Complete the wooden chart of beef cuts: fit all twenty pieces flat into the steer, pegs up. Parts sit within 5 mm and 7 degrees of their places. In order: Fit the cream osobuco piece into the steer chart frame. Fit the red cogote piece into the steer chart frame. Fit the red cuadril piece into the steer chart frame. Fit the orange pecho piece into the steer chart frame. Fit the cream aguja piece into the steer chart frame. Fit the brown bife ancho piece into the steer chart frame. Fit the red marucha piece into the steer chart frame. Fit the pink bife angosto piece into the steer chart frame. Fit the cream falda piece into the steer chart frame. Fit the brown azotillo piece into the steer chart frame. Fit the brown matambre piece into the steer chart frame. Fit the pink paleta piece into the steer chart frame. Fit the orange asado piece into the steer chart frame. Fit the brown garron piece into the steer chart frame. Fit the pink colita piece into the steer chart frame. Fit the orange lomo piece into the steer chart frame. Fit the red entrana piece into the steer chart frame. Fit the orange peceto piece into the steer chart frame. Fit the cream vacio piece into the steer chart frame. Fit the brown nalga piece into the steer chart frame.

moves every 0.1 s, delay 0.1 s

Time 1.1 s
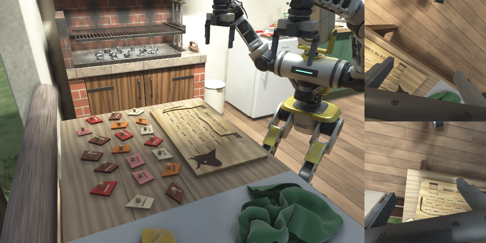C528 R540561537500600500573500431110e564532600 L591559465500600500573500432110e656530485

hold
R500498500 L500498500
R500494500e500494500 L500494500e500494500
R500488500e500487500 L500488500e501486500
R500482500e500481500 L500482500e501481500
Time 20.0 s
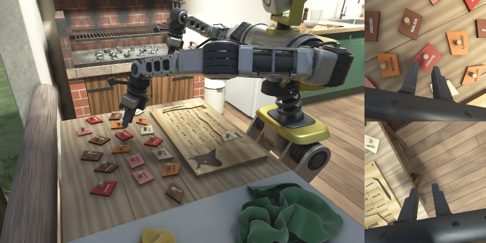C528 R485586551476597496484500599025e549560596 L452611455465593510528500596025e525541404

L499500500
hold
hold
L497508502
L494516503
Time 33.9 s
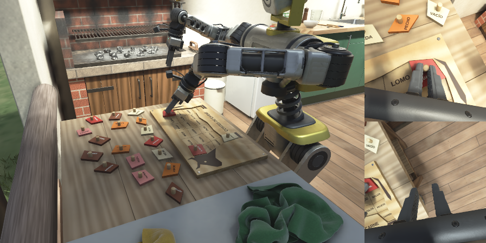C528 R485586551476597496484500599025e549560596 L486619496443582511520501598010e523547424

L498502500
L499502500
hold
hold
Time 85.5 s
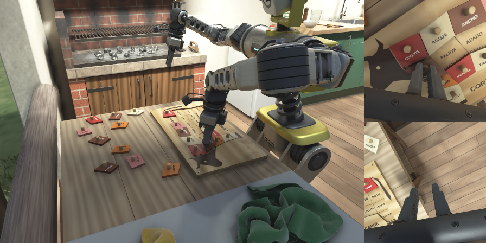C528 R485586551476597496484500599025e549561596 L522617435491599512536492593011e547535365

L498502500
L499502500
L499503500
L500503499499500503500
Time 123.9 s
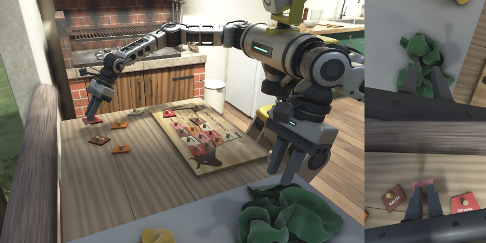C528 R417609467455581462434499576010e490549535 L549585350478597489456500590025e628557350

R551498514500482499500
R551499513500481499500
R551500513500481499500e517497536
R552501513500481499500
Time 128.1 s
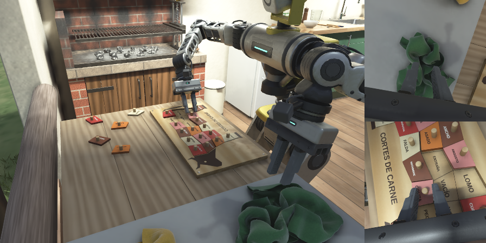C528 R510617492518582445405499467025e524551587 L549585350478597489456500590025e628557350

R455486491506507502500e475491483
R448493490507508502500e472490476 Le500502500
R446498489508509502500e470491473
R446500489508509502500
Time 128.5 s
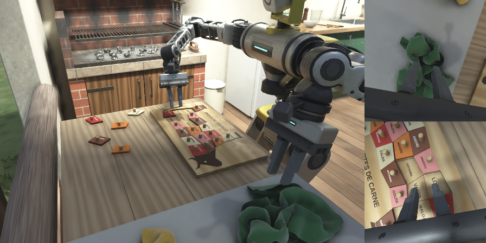C528 R493610488511587451403500477025e515548580 L548585350478597489456500590025e628557350

R446499489508509502500
R446500490508509501500
R446500490508509501500
R446501490508509501500
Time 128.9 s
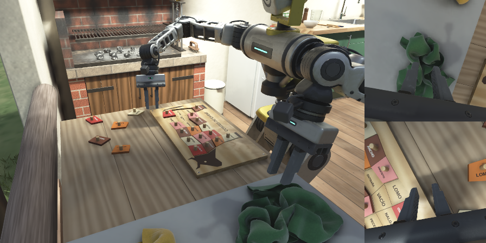C528 R469610484504592461401500490025e503545566 L549585350478597489456500590025e628558350

R450500490507508501500e480496460
R456501491506507501500e484496462
R465501493506506501500
R475503496504504500500
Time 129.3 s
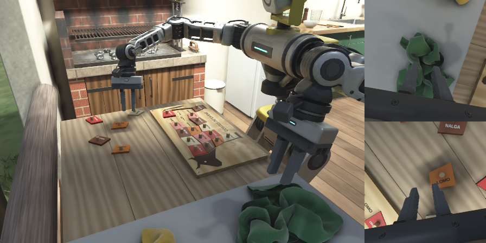C528 R447610479500596471400500502025e494544549 L548585350478597489456500590025e628557350

R485503498502503500500
hold
hold
hold
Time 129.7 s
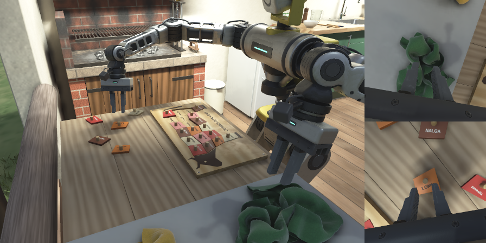C528 R440611478499597475400500507025e492545541 L548585350478597489456500590025e628558350

R499508498
R498517496
R498521495
R499521495
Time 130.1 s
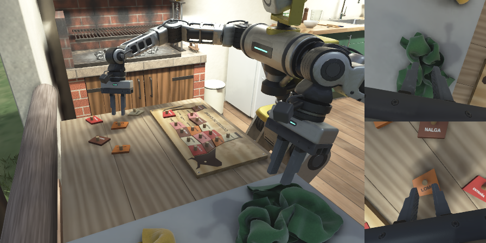C528 R440614477498597475400500507025e491546540 L549585350478597489456500590025e628558350

R499517496
R499512497
R500506498
hold
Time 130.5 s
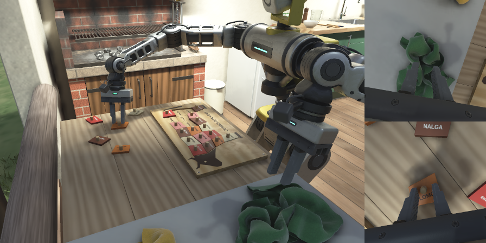C528 R439622475498597475400500507025e491550537 L548585350478597489456500590025e628558350

hold
R500499500500500501482
hold
hold
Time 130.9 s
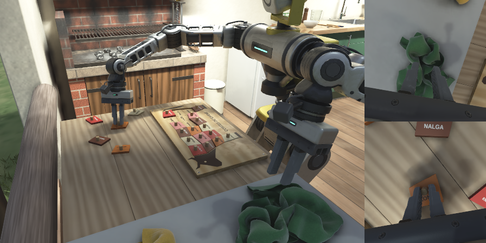C528 R439622475498597475400499507011e491551537 L548585350478597489456500590025e628558350

hold
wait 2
R502490501501501500500
R505479501501503500500
R513471502500509500500
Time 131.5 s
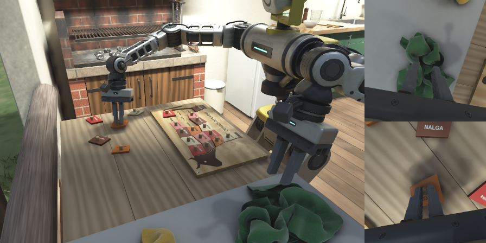C528 R440619475497597476400499508011e491549538 L548585350478597489456500590025e628558350

R521471504499514499500
R525478505500517499500
R527488505500518500500
R528496506500519500500
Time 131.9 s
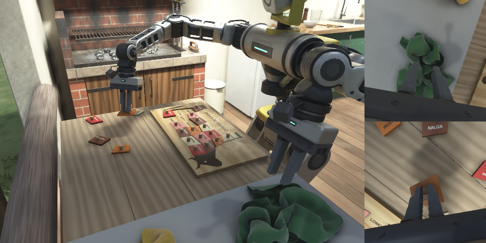C528 R449609477492597477404499529011e493541547 L549585350478597489456500590025e628558350

R528499506500519499500
R528500505500519499500e507490513
R528500505500519500500e507490512
R528500505500519500500e506492510
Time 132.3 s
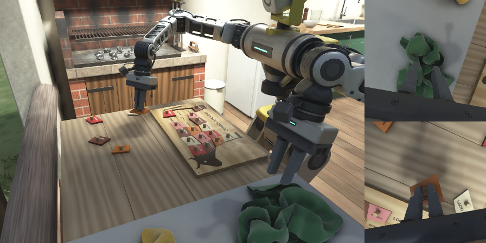C528 R461608479486597479416499555011e497537554 L548585350478597489456500590025e628558350

R527500505500519500500e505494508
R527500506500519500500e504495505
R528501506500519499500e503497504
R527500505500519499500e502496503
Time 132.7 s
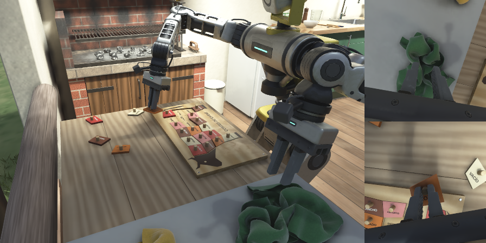C528 R474608482480597484435499576011e499534558 L549585350478597489456500590025e628558350

R527501505500519500500e501496501
R528502505500519500500
R527504505500518500500
R523509505500516500500
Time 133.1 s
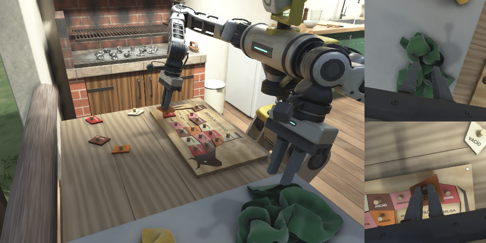C528 R486609484477597490459499591011e500533558 L549585350478597489456500590025e628558350

R519514504500513500500
R512517502500508499500
R504517500
R500511500
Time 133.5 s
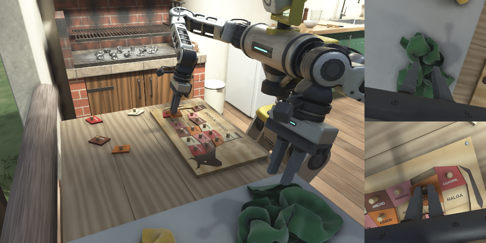C528 R493615485476597494474499597011e498535556 L549585350478597489456500590025e628558350

hold
hold
hold
R500501500
R500503500
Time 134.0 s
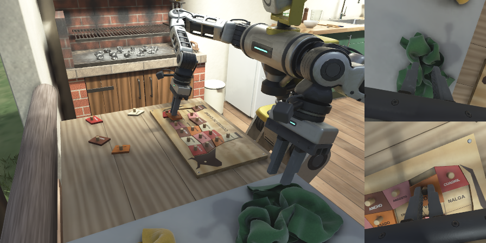C528 R493617485476597494474500597011e497537555 L548585350478597489456500590025e628558350

R501504500499499500500
R501505500
R500505500500500500500
R497504499e498499496
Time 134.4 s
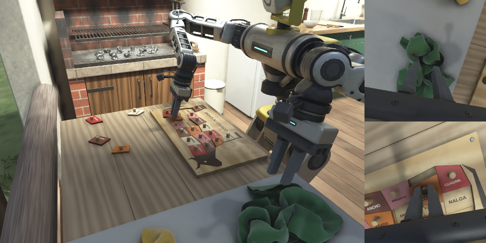C528 R493619486476597493473500596011e497538556 L549585350478597489456500590025e628558350

R496503499e499498497
R496502499
R496501499
R496500499
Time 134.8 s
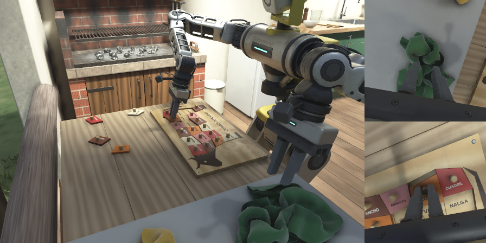C528 R491620485476597493473500596011e497538555 L549585350478597489456500590025e628558350

R496501499500501500500
R495501499
hold
R499500500
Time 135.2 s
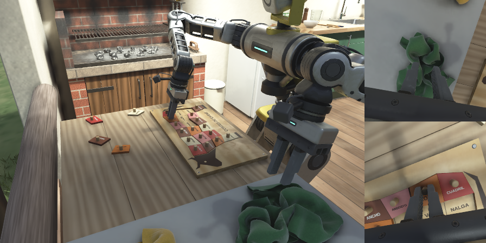C528 R489620485476597494474500597011e497538554 L548585350478597489456500590025e628558350

hold
hold
R500500500500500500514
hold
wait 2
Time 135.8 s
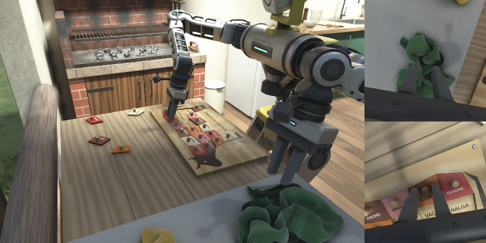C528 R489620485476597494474500597025e497538554 L548585350478597489456500590025e628558350

R499496500
R496487500
R487480500500500501500
R474477501500501502500
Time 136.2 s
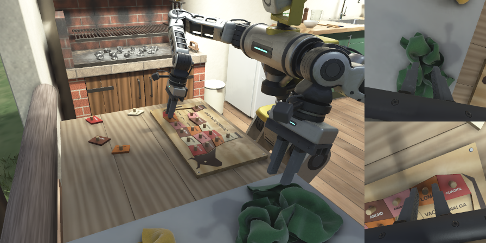C528 R488616485476597494474500597025e497537555 L548585350478597489456500590025e628558350

R462482502499502502500
R455492502499502502500e501496500
R451498502500502502500
R449499501500502503500
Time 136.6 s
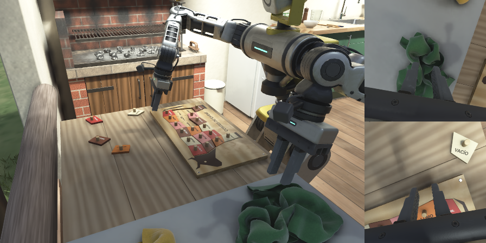C528 R471610485473596493477500597025e499534556 L549585350478597489456500590025e628558350

R449500502499502503500
R450500502499502503500
R450500502499502503500
R450500501499502503500e492505482
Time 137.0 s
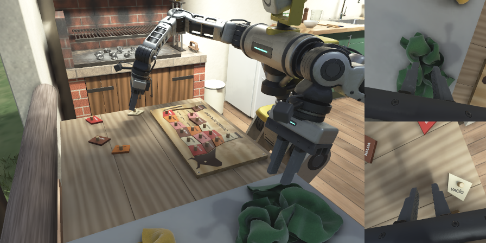C528 R448610486469595494480500598025e496536552 L549585350478597489456500590025e628558350

R450500502500502503500e492504479
R451500502500502503500
R455500502
R461501501499501502500
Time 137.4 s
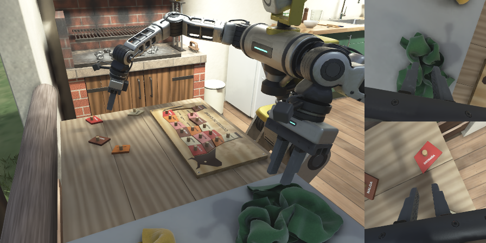C528 R427610487466594494483500598025e493539543 L548585350478597489456500590025e628558350

R469501500499502502500
R478501501500501502500
R487501501
R494501500
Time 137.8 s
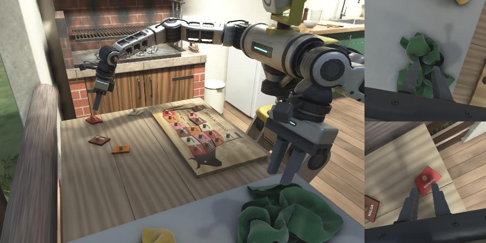C528 R415611488464593494484500599025e490544535 L548585350478597489456500590025e628558350

hold
hold
hold
R497508500500501500500
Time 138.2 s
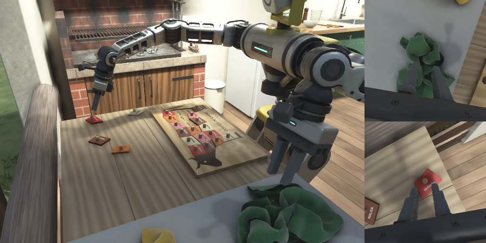C528 R414611488463593494484500599025e490545533 L549585350478597489456500590025e628558350

R494516499
R493521497
R493520498
R494516499
